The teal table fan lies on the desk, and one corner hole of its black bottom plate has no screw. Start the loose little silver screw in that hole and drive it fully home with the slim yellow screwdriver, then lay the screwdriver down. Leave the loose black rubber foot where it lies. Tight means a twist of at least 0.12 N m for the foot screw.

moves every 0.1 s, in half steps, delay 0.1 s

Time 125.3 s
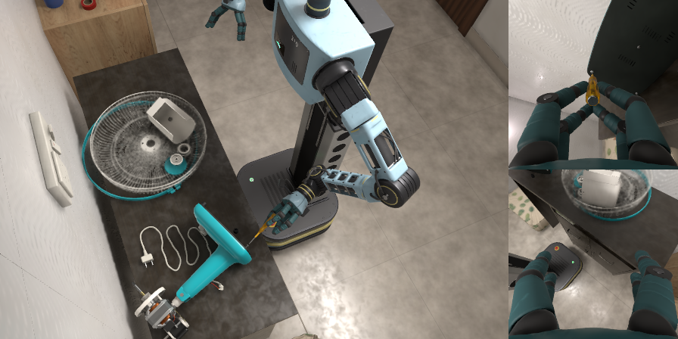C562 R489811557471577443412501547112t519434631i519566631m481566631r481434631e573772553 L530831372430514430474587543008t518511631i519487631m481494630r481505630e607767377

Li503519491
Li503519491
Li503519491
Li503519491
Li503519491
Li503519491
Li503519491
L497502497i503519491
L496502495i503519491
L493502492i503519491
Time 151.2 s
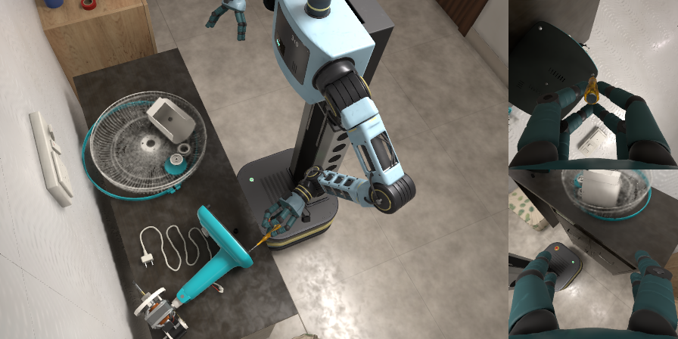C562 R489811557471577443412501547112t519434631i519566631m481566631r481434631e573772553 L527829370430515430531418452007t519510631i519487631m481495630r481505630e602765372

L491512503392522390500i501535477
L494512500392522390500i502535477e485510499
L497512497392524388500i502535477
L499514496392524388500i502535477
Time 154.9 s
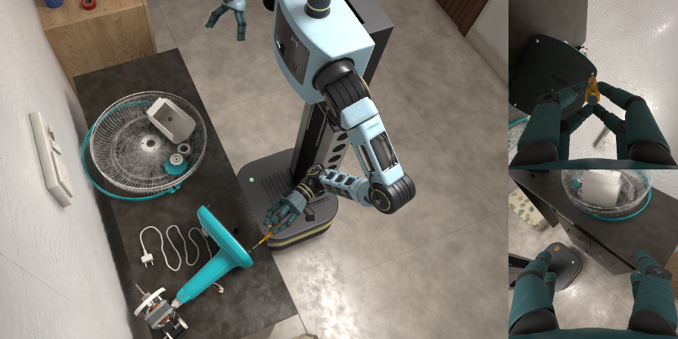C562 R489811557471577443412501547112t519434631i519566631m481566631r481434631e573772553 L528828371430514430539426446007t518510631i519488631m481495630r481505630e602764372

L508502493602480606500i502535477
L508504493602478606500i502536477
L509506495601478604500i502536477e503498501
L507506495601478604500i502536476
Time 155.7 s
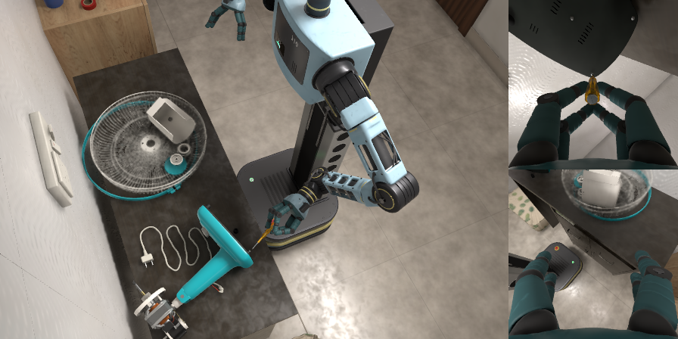C562 R489811557471577443412501547112t519434631i519566631m481566631r481434631e573772553 L531829369430514430552578464007t518510631i519488631m481495630r481505630e605764373

L499510503601478604500i502536477
L497508503594480596500i502536476
L497508503578484580500i502536476
L497506503558488560500i502536476
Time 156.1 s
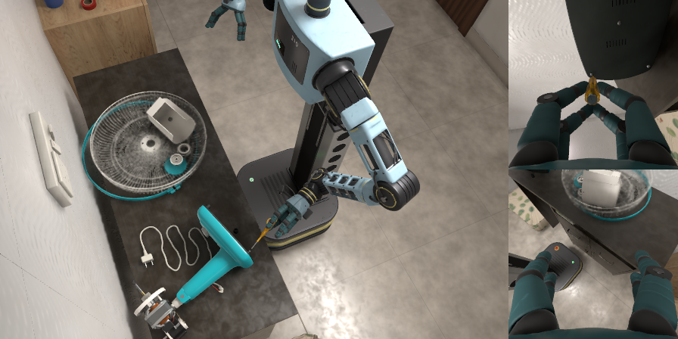C562 R489811557471577443412501547112t519434631i519566631m481566631r481434631e573772553 L531831369430515430502598519007t518510631i519488631m481495630r481505630e606765375

L499506503538492542500i502536476
L499502503524494525500i502536476
Li502536476
Lt500483492i502529483m500524485r500476485
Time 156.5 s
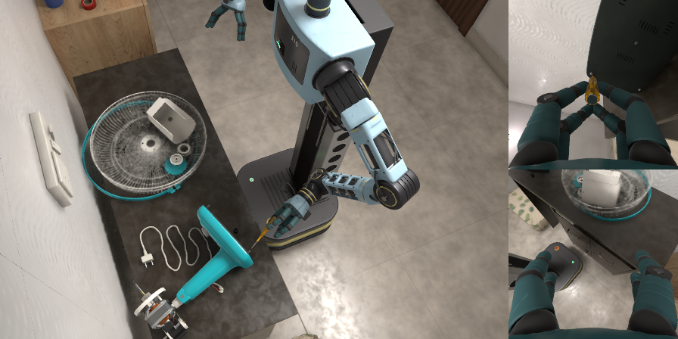C562 R489811557471577443412501547112t519434631i519566631m481566631r481434631e573772553 L531832370430514430479590539007t518510631i519488631m481495630r481505630e606766376

L498500501t500489496i503521490m500515492r500484492
Lt500490496i503519491m500513493r500486492
Li503519491
Li503519491
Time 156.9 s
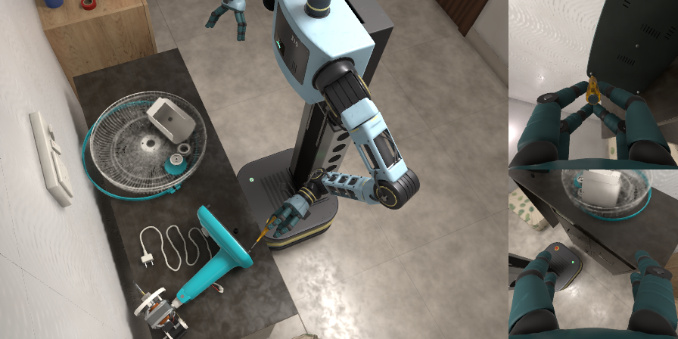C562 R489811557471577443412501547112t519434631i519566631m481566631r481434631e573772553 L531832370430514430477588541008t518511631i519487631m481494630r481505630e606766376

Li503519491
Li503519491
Li503519491
L499500498t500488495i503519491
L497498497i503519491
L496498495i503519491
Li503519491
Li503519491
Li503519491
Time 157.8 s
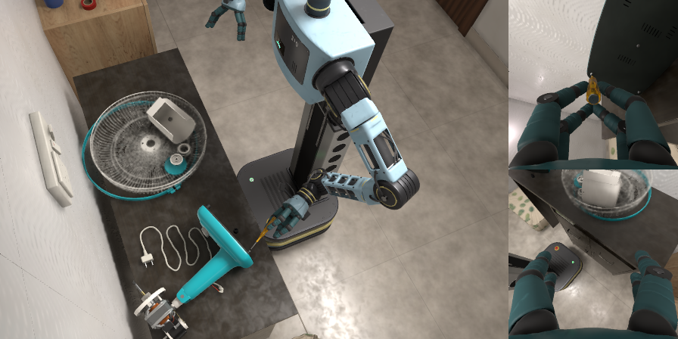C562 R489811557471577443412501547112t519434631i519566631m481566631r481434631e573772553 L530832369430514430477588541008t518511631i519487631m481494630r481505630e606766376

Li503519491
L500500500i503519491
Li503519491
Li503519491
Li503519491
L499500498i503519491
L496502495i503519491
L495502493i503519491
L493502492i503519491
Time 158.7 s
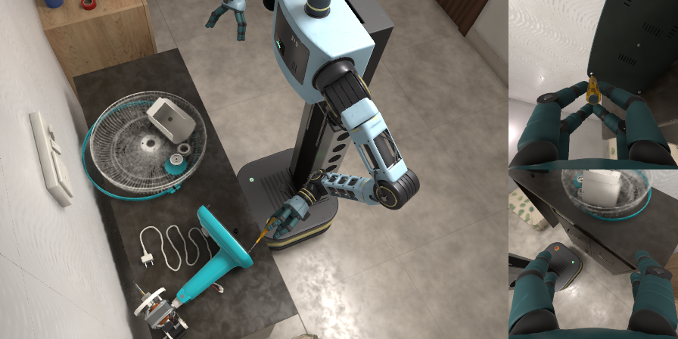C562 R489811557471577443412501547112t519434631i519566631m481566631r481434631e573772553 L530832368430514430477588541008t518511631i519487631m481494630r481505630e606766375

L493502492i503519491
Li503519491
Li503519491
Lt500486494i502522489m500518490r500482490
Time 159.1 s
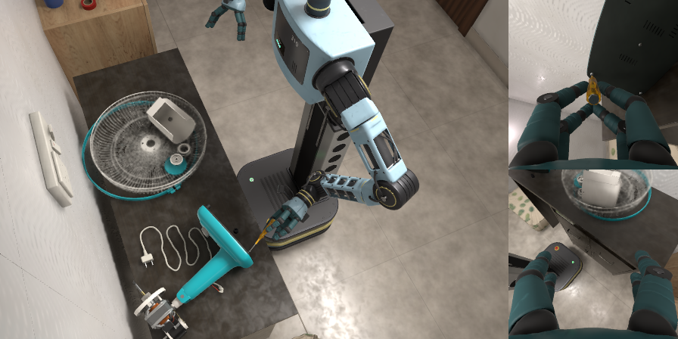C562 R489811557471577443412501547112t519434631i519566631m481566631r481434631e573772553 L530832368430514430477588541008t518511631i519487631m481494630r481505630e606766375

Lt500484493i502525487m500521488r500479488
Lt500481491i502528484m500524485r500476485
L497498497499500496500t500478489i502533480m500528481r500472481
L496498495485504482500t500476487i502535477m500530478r500469478
L495498493466508463500i502535477
L497496491439514437500t500477487i502535477e491494486
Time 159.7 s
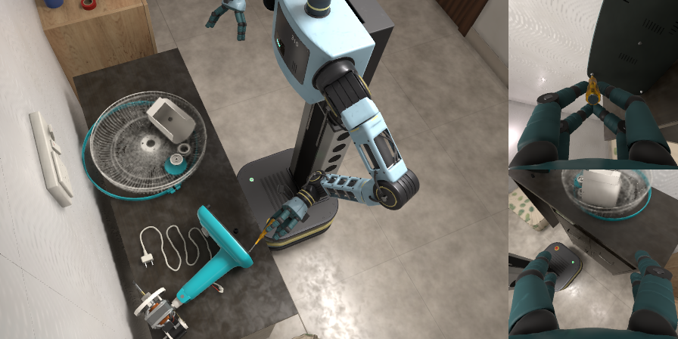C562 R489811557471577443412501547112t519434631i519566631m481566631r481434631e573772553 L529832368430515430484592535007t518510631i519488631m481495630r481505630e606765375

L497492491416518413500i502535476e488492483
L497488491401520397500i502535476
L495488493395522391500i502535477
L494488496392522390500i502535477
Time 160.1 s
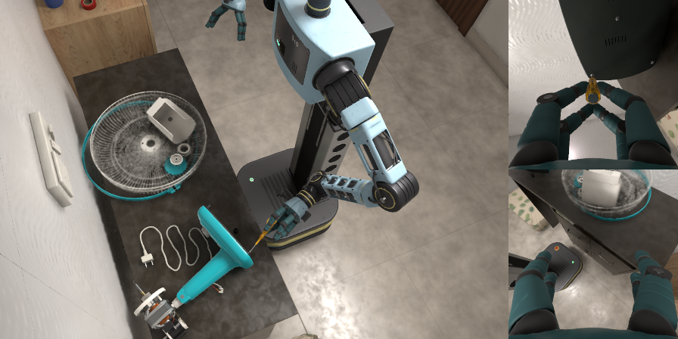C562 R489811557471577443412501547112t519434631i519566631m481566631r481434631e573772553 L529830367430514430534593486007t518510631i519488631m481495630r481505630e604764372

L491488499392522388500i502535477
L490488501392522388500i502535477
L488490502392522388500i502535477
L487492505392522388500i502535477
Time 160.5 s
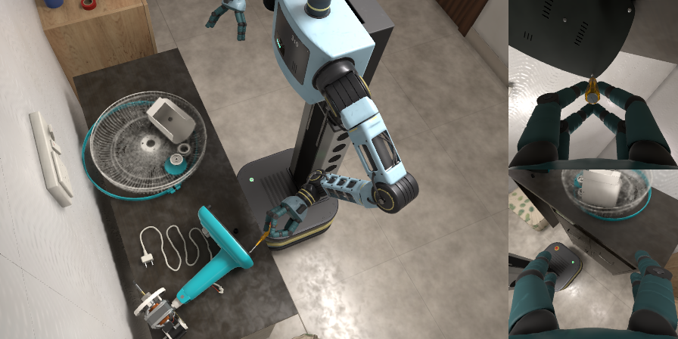C562 R489811557471577443412501547112t519434631i519566631m481566631r481434631e573772553 L529828367430515430570535437007t518510631i519488631m481495630r481505630e603763371

L487496505392522390500i502535477
L486500507392522390500i502535477
L488502507392524388500i502535477
L488504507392524388500i502535477
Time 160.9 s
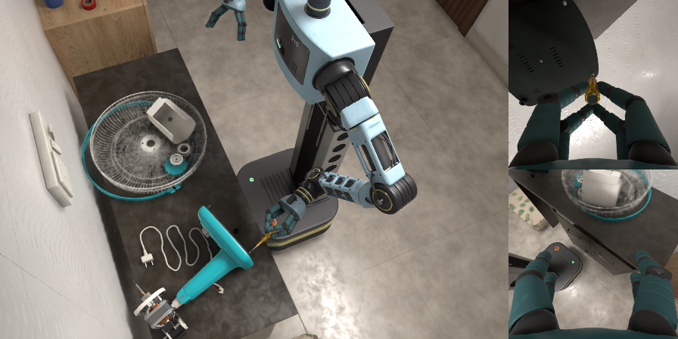C562 R489811557471577443412501547112t519434631i519566631m481566631r481434631e573772553 L527828369430515430557453433007t519510631i519488631m481495630r481505630e602764371

L489506506392524388500i502535477e484510497
L489510506392522390500i502535477
L489512504392522388500i502535477
L492512503392522388500i502535477
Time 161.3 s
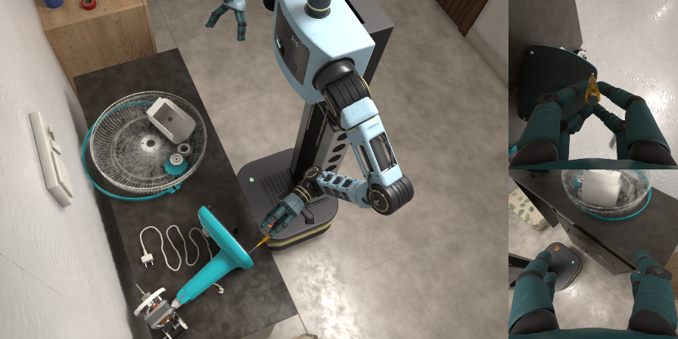C562 R489811557471577443412501547112t519434631i519566631m481566631r481434631e573772553 L526829370430515430504403476007t519510631i519488631m481495630r481505630e600765371

L496514499392524388500i502535477
L497514499392524388500i502535477
L499514496392524388500i502535477
L501512496392524388500i502535477
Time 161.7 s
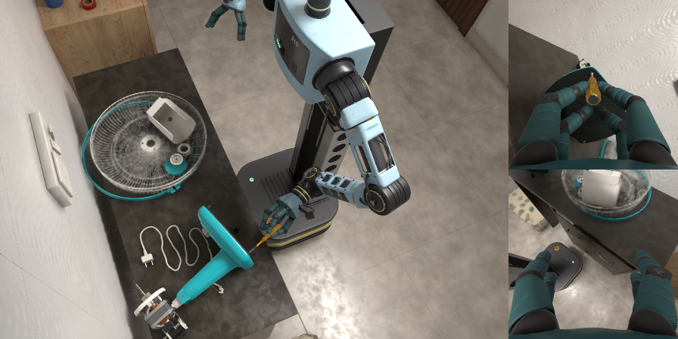C562 R489811557471577443412501547112t519434631i519566631m481566631r481434631e573772553 L526831370430514430448422535007t519510631i519488631m481495630r481505630e599767371

L504512492392524388500i502535477
L505508490394524387500i502535477
L505508490395522391500i502535477
L505504490409520405500i502535477
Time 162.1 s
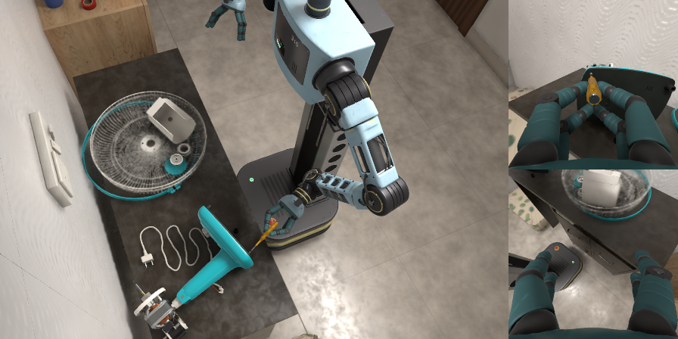C562 R489811557471577443412501547112t519434631i519566631m481566631r481434631e573772553 L527833369430514430429495570007t519510631i519488631m481495630r481505630e598767371

L503504490429516426500i502535477
L500502494455510452500i502535477
L498500494476506475500i503535477
L497500497i503535477
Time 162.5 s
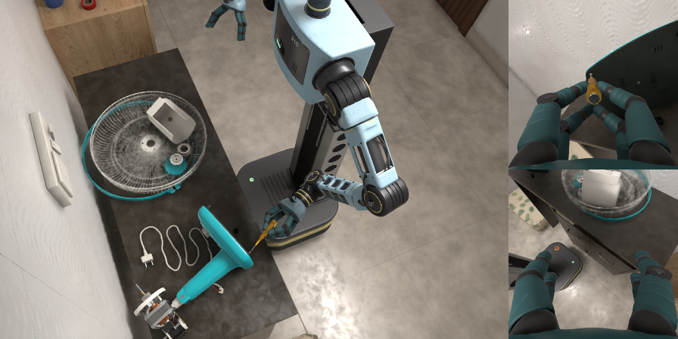C562 R489811557471577443412501547112t519434631i519566631m481566631r481434631e573772553 L528833368430514430439540568007t519510631i519488631m481495630r481505630e598766370

Li503535477
Li503535477
Li503535477
L497500499506500504500i503535477
L497500503516496515500i503535477
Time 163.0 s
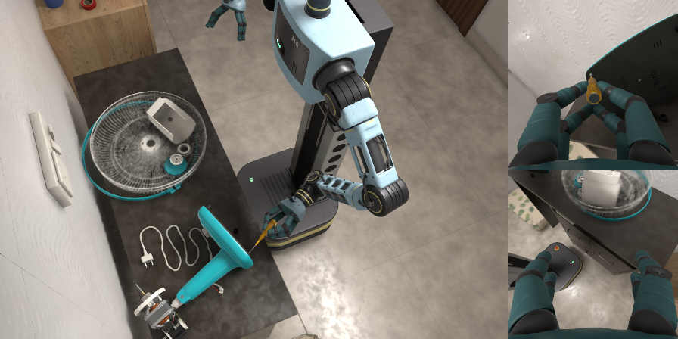C562 R489811557471577443412501547112t519434631i519566631m481566631r481434631e573772553 L528833368430514430440541568007t519510631i519488631m481495630r481505630e598766370

L502500506520496520500i503535477
L507500512i503535477
L511498513516498515500i503535477
L508496512527496527500t500482491i503529483m500524485r500476484
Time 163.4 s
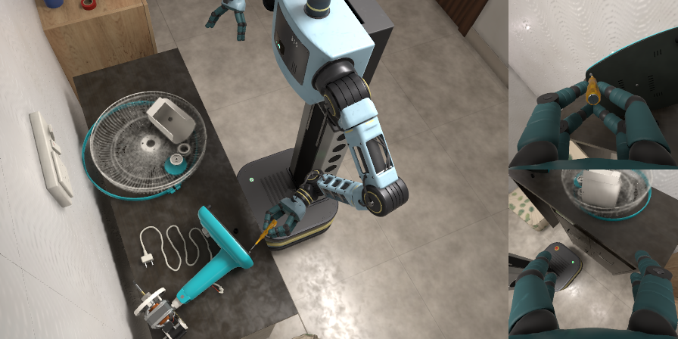C562 R489811557471577443412501547112t519434631i519566631m481566631r481434631e573772553 L529833370430514430435529571007t518510631i519488631m481495630r481505630e598766371

L501496510547490549500t500488495i503520490m500515492r500484491
L494494506571484572500t500489496i503518492m500513493r500486493e498500501
L491492505587482590500t500486494i503522489m500517490r500482490
L493490505595480600500t500484493i503525487m500521488r500479488
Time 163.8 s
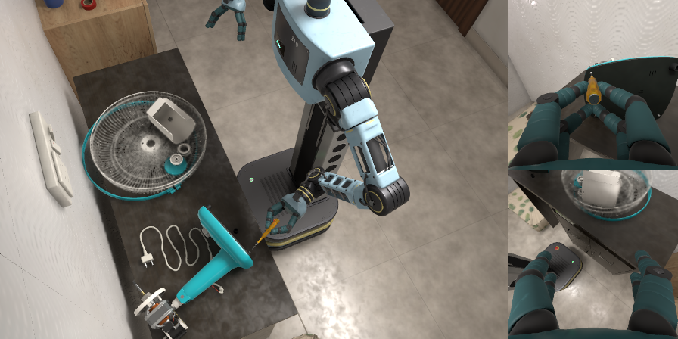C562 R489811557471577443412501547112t519434631i519566631m481566631r481434631e573772553 L529832371430514430429491569008t518511631i519487631m481494630r481505630e599766371

L494490502599480603500t500481491i503528484m500524485r500476485
L496488501601478604500t500479489i503531481m500527482r500473482
L498488501601478604500t500477488i503534479m500529480r500470479
L497488499601478604500t500477487i503535477m500530478r500469477
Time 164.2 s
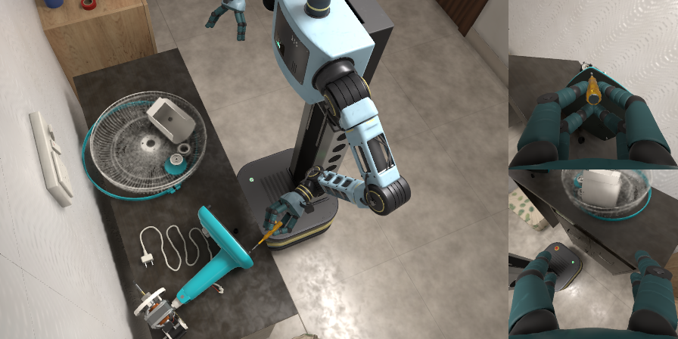C562 R489811557471577443412501547112t519434631i519566631m481566631r481434631e573772553 L528830371430514430453417530007t518511631i519488631m481495630r481505630e600766371

L499490498599478605500i503535477
L501490496599478605500i503535477
L506490494601480604500i503535477
L507492491601480604500i503535477
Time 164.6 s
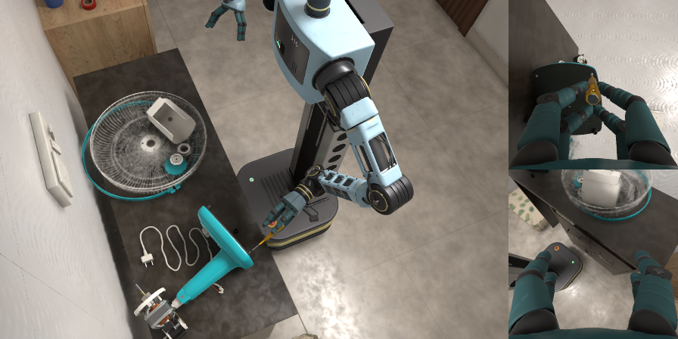C562 R489811557471577443412501547112t519434631i519566631m481566631r481434631e573772553 L528828371430514430507404473007t518510631i519488631m481495630r481505630e601764371

L507494491601480604500i503535477
L507496491601478604500i502535477e503494497
L508500493601478604500i502535477e503494497
L508502493601478604500i502535477e502496499
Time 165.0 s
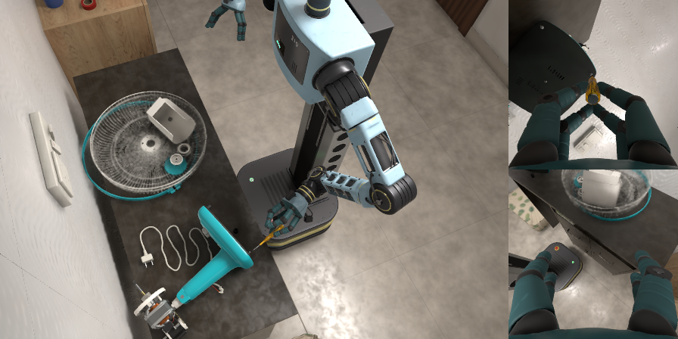C562 R489811557471577443412501547112t519434631i519566631m481566631r481434631e573772553 L530828369430514430557452433007t518510631i519488631m481495630r481505630e602763370

L508506493602478606500i502535477
L507506495602478606500i502535477
L505508496602478606500i502535477
L506510498601480604500i502535477
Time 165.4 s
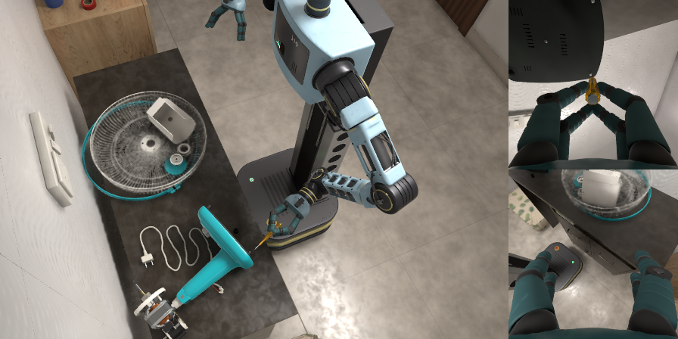C562 R489811557471577443412501547112t519434631i519566631m481566631r481434631e573772553 L531829368430514430570531436007t518510631i519488631m481495630r481505630e603763371

L504510499601480604500i502535477
L502512499601480604500i502535477
L501512502601478604500i502535477
L499512504601478604500i502535477
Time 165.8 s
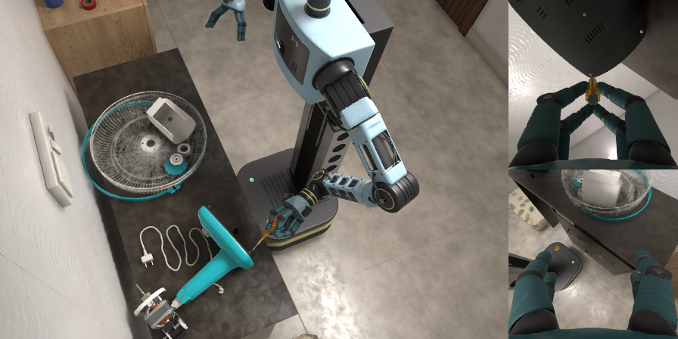C562 R489811557471577443412501547112t519434631i519566631m481566631r481434631e573772553 L531831368430514430539590480007t518510631i519488631m481495630r481505630e605764373

L498510505592480597500i502535477
L495506504578484580500i502535477e499508504
L497506503558488560500i502535477
L497502503540492541500i502535477
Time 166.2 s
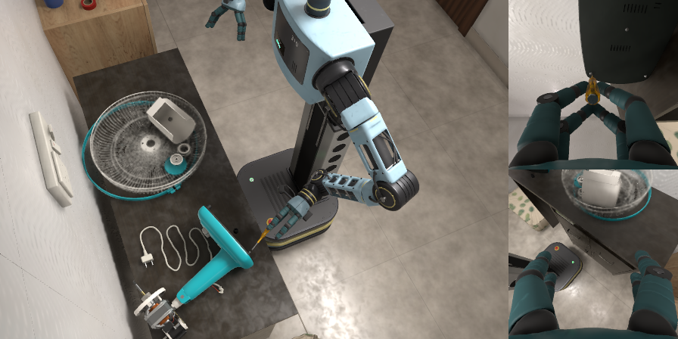C562 R489811557471577443412501547112t519434631i519566631m481566631r481434631e573772553 L531832369430514430493596527007t518510631i519488631m481495630r481505630e605765374

L498502501523496524500i502535477
L498500501511498513500i502535477
Lt500482491i502529483m500524485r500476484
Lt500488495i502520490m500515491r500484491
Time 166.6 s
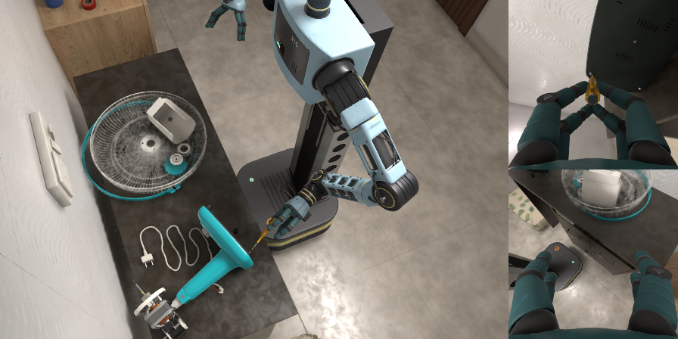C562 R489811557471577443412501547112t519434631i519566631m481566631r481434631e573772553 L531832369430514430482591536007t518510631i519488631m481495630r481505630e605765374

Lt500490496i502519492m500514493r500486493
Li502519492m500514493
Li502519492
Li502519491
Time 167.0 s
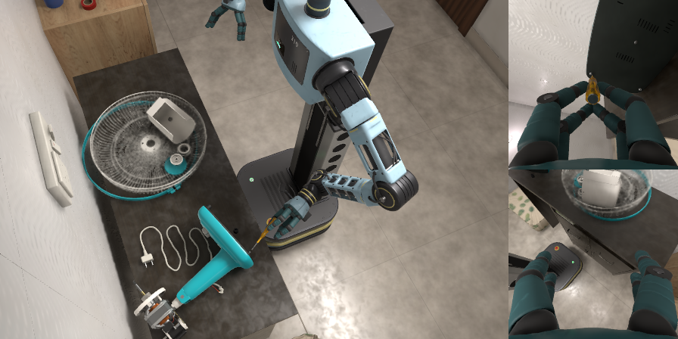C562 R489811557471577443412501547112t519434631i519566631m481566631r481434631e573772553 L531832369430514430482591536008t518511631i519487631m481494630r481505630e605766374

Li502519491
R496502495498500501500 Li502519491
R487508481493502498500 Li502519491
R471518460485504499500 Li502519491
R452526432477506495500 Li502519491
R434532400468508494500e456552478 Li502519491
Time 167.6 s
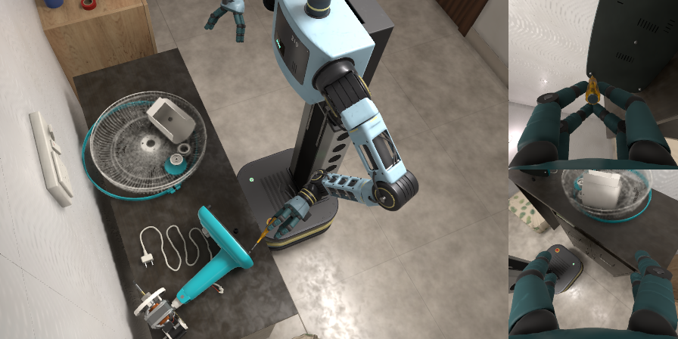C562 R488813554470575441412503547112t519434631i519566631m481566631r481434631e572774552 L531832369430514430482591536008t518511631i519487631m481494630r481505630e605766374

R418530368461508491500e442562468 Li502519491
R404524333454506489500e428570458 Li502519491
R395510297448500487500e411572453 Li502519491
R391490263447494483500 Li502519491
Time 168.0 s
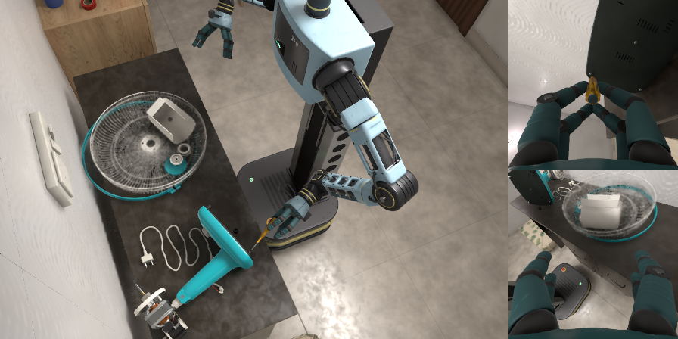C562 R473818531471560426415518549112t519434631i519566631m481566631r481434631e560786547 L531832369430514430482591536008t518511631i519487631m481494630r481505630e605766374

R397464231448486480500 Li502519491
R412434207452480479500 Li502519491
R435402190459472481500e361546420 Li502519491
R469376182468464482500e353532417 Li502519491
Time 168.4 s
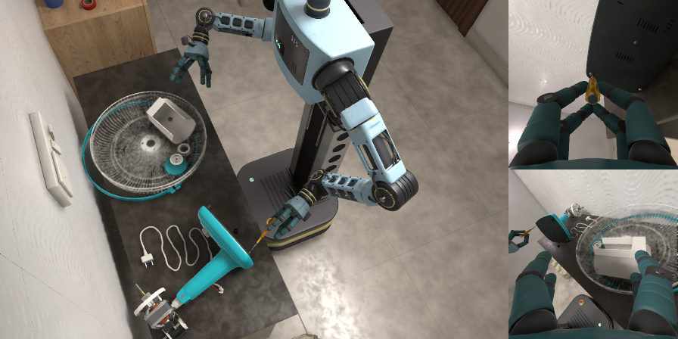C562 R456812488483539410415540534112t519434631i519566631m481566631r481434631e539796536 L531832369430514430482591537008t518511631i519487631m481494630r481505630e605766374

R509358187480460486500e347514417 Li501519491
R550354202493458492500e347496417 Li501519491
R587362228504458499500e351478417 Li501519491
R618382260513462508500e356460420 Li501519491
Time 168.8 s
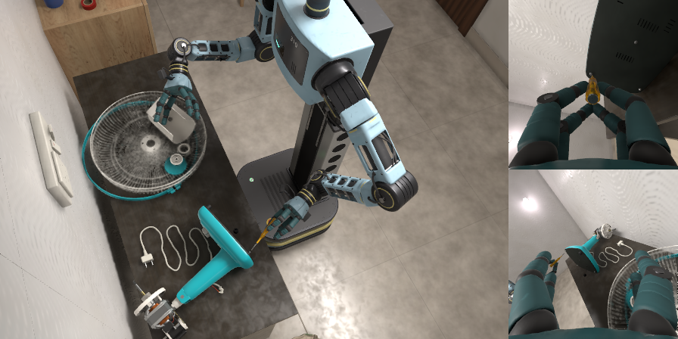C562 R455793443503530405414549512112t519434631i519566631m481566631r481434631e520798526 L531832369430514430482591537008t518511631i519487631m481494630r481505630e605766374

R635412296522466515500e365446425
R640446333530474523500e374436433
R632484370532482529500e383426440
R612516403532488535500e396422448
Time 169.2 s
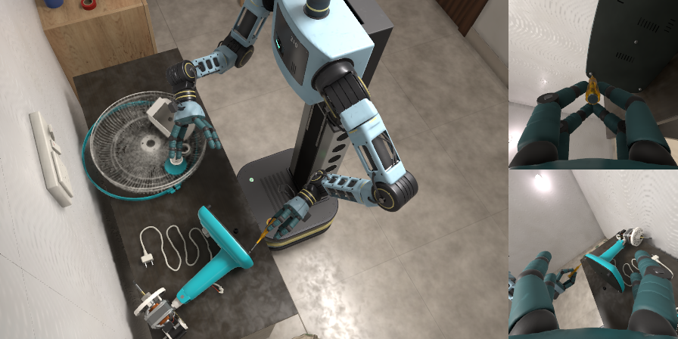C562 R477777403521543412409542499112t519434631i519566631m481566631r481434631e493787512 L531832368430514430482591537008t518511631i519487631m481494630r481505630e605766374

R586540431531494538500e408418457
R556556454529500539500e421418463
R528564473524504538500e432422469
R505564485521506535500e444428475
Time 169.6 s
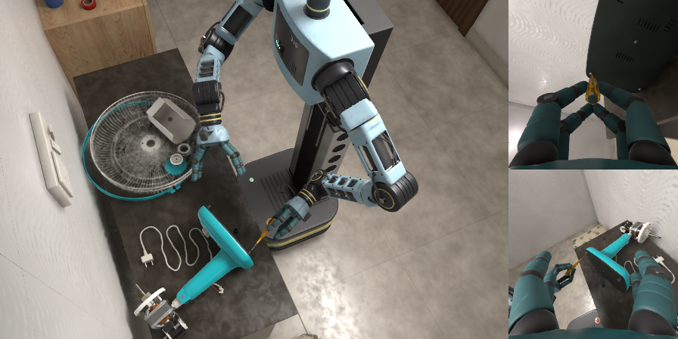C562 R490784391512561422403523502112t519434631i519566631m481566631r481434631e479775505 L531832369430514430482591537008t518511631i519487631m481494630r481505630e605766375

R490558495516508533500e455436482
R481548500512508528500e465446485
R481536505510506522500e475458490
R485524505e484472491
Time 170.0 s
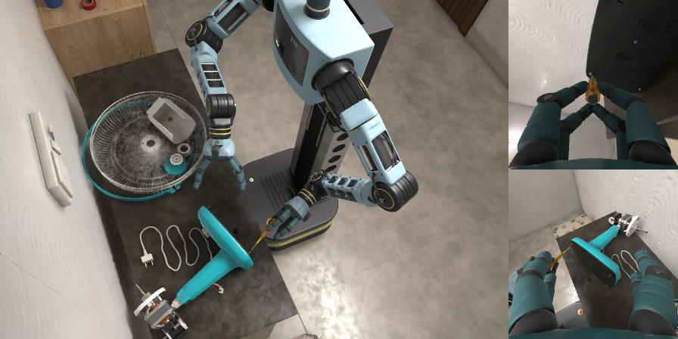C562 R489793389499569427400506507112t519434631i519566631m481566631r481434631e474767503 L531832369430514430482591537008t518511631i519487631m481494630r481505630e605766375

R491512505
R497504503501500504500
R499500503
hold
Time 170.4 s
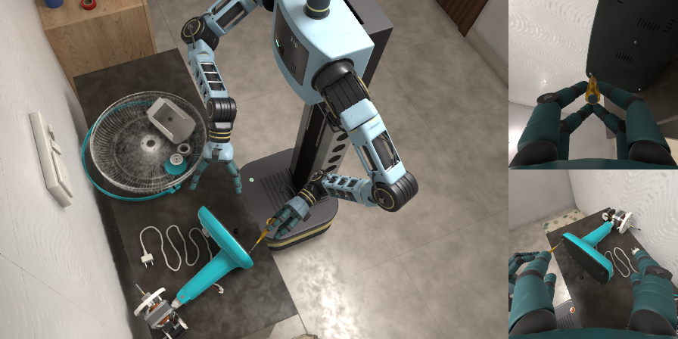C562 R487796390494571430400500509112t519434631i519566631m481566631r481434631e472764502 L531832369430514430482591537008t518511631i519487631m481494630r481505630e605766374

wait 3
R502498506
hold
R502498506
hold
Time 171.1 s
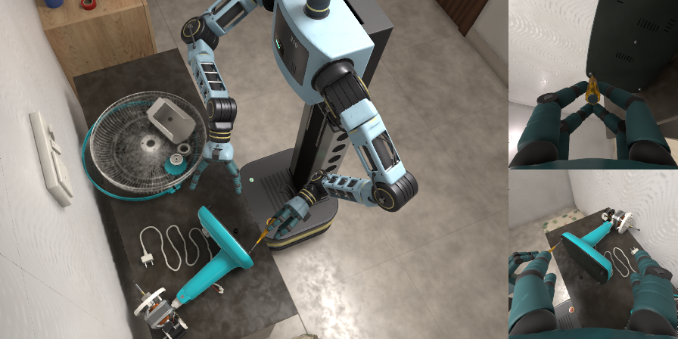C562 R487796390494571430400500509112t519434631i519566631m481566631r481434631e471764503 L531832369430514430482591537008t518511631i519487631m481494630r481505630e605766374

R501498504
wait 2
R500504489t500509500i500491500m500491500r500509500
R500512477t500512500i500488500m500488500r500512500 L503500501501502502500
R499518467t500511500i500489500m500489500r500511500 L506498498501506502500
R498522465t500511499i500490499m500490499r500511499 L508498497501508502500
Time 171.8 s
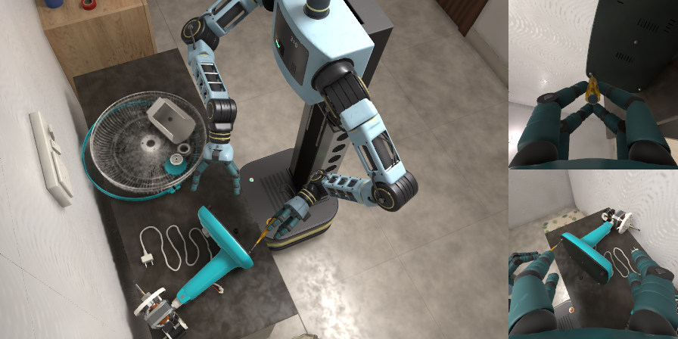C562 R487796388494571430400500509101t519442632i519559632m481559632r481441632e472764501 L531832369430514430482591537008t518511631i519487631m481494630r481505630e605766374

R499522467t500511500i500489500m500489500r500511500 L507498495499510503500
R498522471t500511500i500489500m500489500r500511500 L508498497499510503500
R499520473t500512500i500488500m500488500r500512500 L507498495499510503500
R499520475t500512500i500489500m500489500r500511500 L507498495499510503500
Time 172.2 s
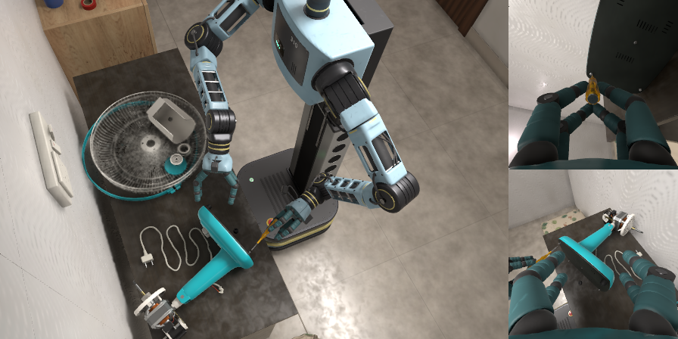C562 R486801382494571430400500509072t519457631i519545631m481545631r481455631e476764495 L532832368426513434483591538008t518511631i519487631m481494630r481505630e605763373

R500520477t500512500i500489500m500489500r500511500 L507498495499510503500
R501520478t500512500i500488500m500488500r500512500 L507500495499510503500
R500520481t500512500i500488500m500488500r500512500 L506500498499508503500
R500520483t500512500i500488500m500488500r500512500 L506500498499508503500
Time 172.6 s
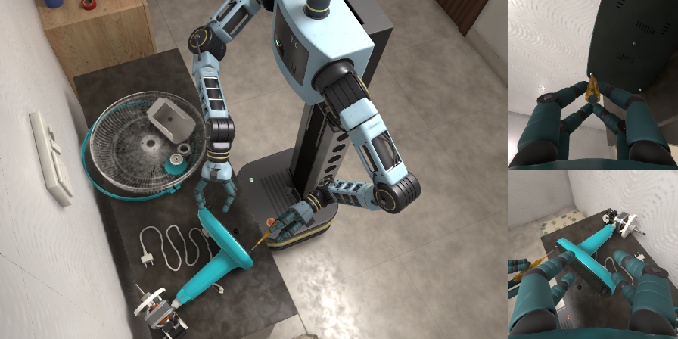C562 R486804377494571430400500509045t519471631i519532631m481532631r481468631e479763492 L532832367422512439483591538008t518511631i519487631m481494630r481505630e605762371

R501520485t500512500i500487500m500487500r500513500 L504498499
R502518487t500506500i500488500m500488500r500512500 L504498499501504502500
R500518487t500504500i500494500m500494500r500506500
R500516487i500498499m500498499r500502499
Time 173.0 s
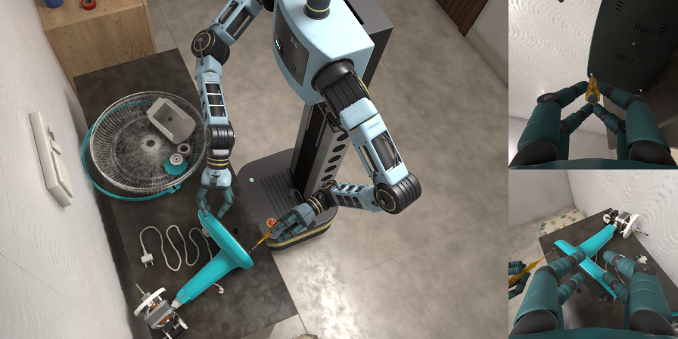C562 R485808374494571430400500509019t519483631i519518632m481518632r481482632e481764489 L533832366420511441484591539008t518511631i519487631m481494630r481505630e605761371

R499516490t500506498i500493497m500493497r500506497
R501516491t500501500i500498500m500498500r500502500
R502516493
R500514494i500501501m500501501
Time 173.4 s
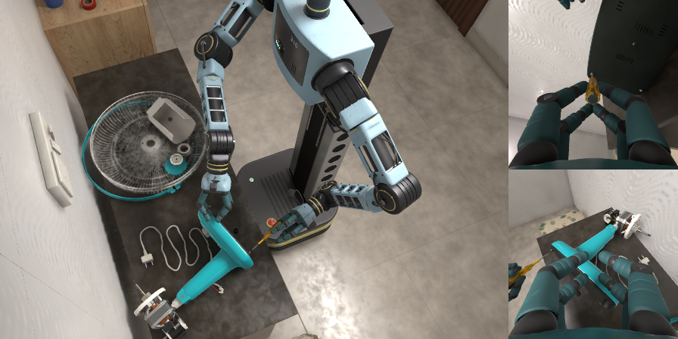C562 R485811372494571430400500509011t519487631i519514630m481514630r481486630e483764487 L533832366420511441484591539008t518511631i519487631m481494630r481505630e605761371

R501512496
R501512496
R499512498
R501508497
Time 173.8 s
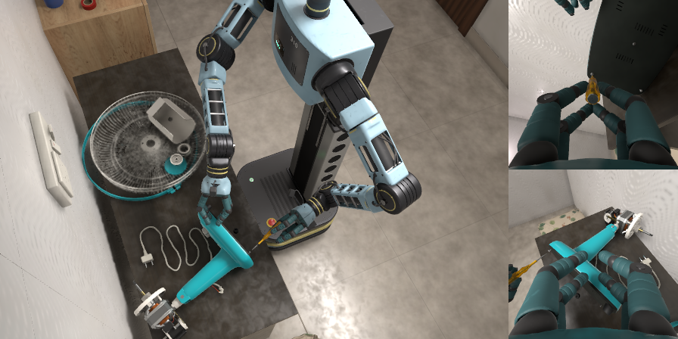C562 R485813371494571430400500509014t519485631i519515631m481515631r481485631e485764485 L533832366420511441484591539008t518511631i519487631m481494630r481505630e605761371

R502506499
R503504501 Lt501489496i499519491
Li499519491
Li499519491
